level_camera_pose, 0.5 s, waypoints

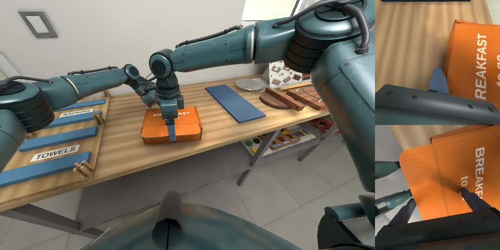R -55 308 334, 2 100 -4, -11 4 99, 110. L -108 350 514, 55 82 15, 11 11 -99, 0. Base. Camera 416, 0 67 74, 100 0 0
R486577334502600496489504599110 L473587378555582515511511401000 B500500500

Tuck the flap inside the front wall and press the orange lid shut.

R485578336501600506489494599110 L473587376555582515511511401000
